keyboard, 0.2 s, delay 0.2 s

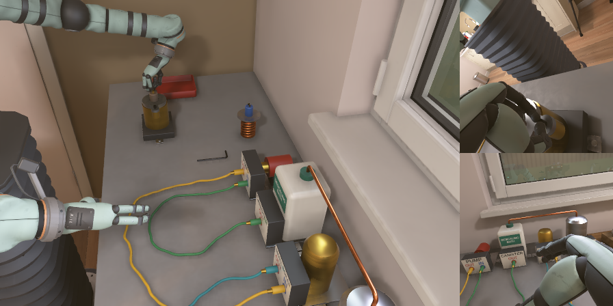R -191 506 470, 21 61 76, 97 -2 -25, 81, tips 13 -10 103, 18 89 104, 3 90 105. L -242 635 1105, 0 100 1, 54 0 84, 0, tips 16 -31 90, 15 -48 92, 5 -37 54. Base. Camera 751, 1 63 78, 100 -1 0

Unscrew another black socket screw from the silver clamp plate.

L> a1 w2 q26
